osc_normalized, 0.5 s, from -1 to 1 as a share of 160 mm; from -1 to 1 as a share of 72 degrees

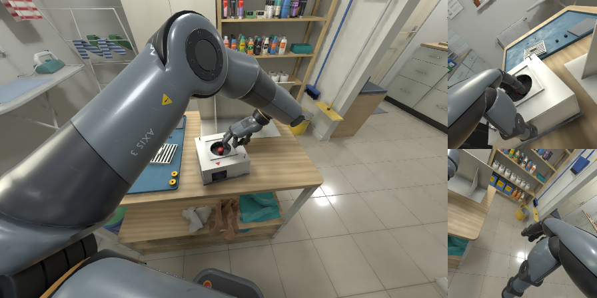R 381 -418 371, 1 0 -100, 100 0 1, 96, tips 17 -13 122, 29 106 123, 6 107 125, -18 107 121. L 569 81 98, 4 10 -99, 52 -85 -7, 64, tips 16 -6 124, 27 -87 125, 6 -87 125, -13 -40 66. Base. Head 15 45. Camera 129 20 511, 68 18 -71, 25 -97 0

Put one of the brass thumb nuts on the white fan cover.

[0.000, 0.000, 0.000, 0.000, 0.000, 0.000, -1.00, 0.000, 0.000, 0.000, 0.000, 0.000, 0.000, 0.000, 0.000, 0.000, 0.000, 0.000, 0.000, -0.006, 0.060, 0.232, -0.005, 0.016, -0.157, 0.13, -0.001, -0.056, 0.000, -0.006, 0.051, 0.001, 0.000, 0.051, 0.000, 0.000, 0.000, 0.000, 0.000, 0.000, 0.000, 0.000, 0.000]
